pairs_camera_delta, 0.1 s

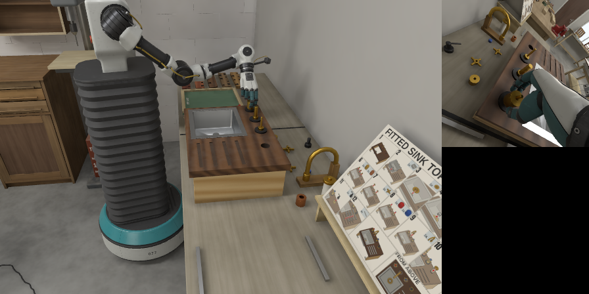R 140 -205 1443, -2 84 54, 14 54 -83, 35, tips 14 21 124, 24 71 126, 6 71 125, -10 43 56, -22 41 51. Base. Camera 786, 1 -84 -54

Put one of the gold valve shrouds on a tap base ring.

position x=-1 y=+1 z=+0 rotation rx=+0.2 ry=-21.2 rz=-13.3 grip=+2 thumb thumb_x=+0 thumb_y=-1 thumb_z=+0 index index_x=+0 index_y=+1 index_z=+0 middle middle_x=+0 middle_y=+1 middle_z=+0 ring ring_x=+0 ring_y=+0 ring_z=+1 little little_x=+1 little_y=-1 little_z=+1 | base forward=+0 left=+0 turn_left=+0.0
